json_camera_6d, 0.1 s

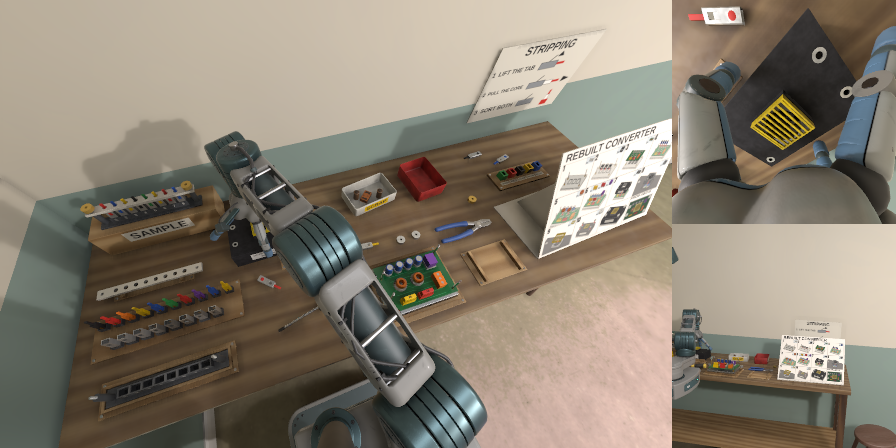R -203 6 740, 0 54 84, -33 -80 51, 146, tips 0 -83 159, 124 0 139, 0 82 159, -123 0 139. Base. Head 70 58. Camera 696, 0 -53 -85
{"arm": {"position": [-0.203, 0.006, 0.740], "rotation": [-0.944, 0.280, -0.173, -0.329, -0.797, 0.507], "gripper": 0.146, "thumb": [0.000, -0.083, 0.159], "index": [0.124, 0.000, 0.139], "middle": [0.000, 0.082, 0.159], "ring": [-0.123, 0.000, 0.139]}, "base": [0.000, 0.000, 0.000], "head": [1.220, 1.012]}

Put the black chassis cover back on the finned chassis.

{"arm": {"position": [-0.202, 0.013, 0.752], "rotation": [-0.945, 0.279, -0.174, -0.328, -0.799, 0.504], "gripper": 0.126, "thumb": [0.000, -0.071, 0.161], "index": [0.122, 0.000, 0.141], "middle": [0.000, 0.064, 0.162], "ring": [-0.120, 0.000, 0.142]}, "base": [0.000, 0.000, 0.000], "head": [1.219, 1.012]}
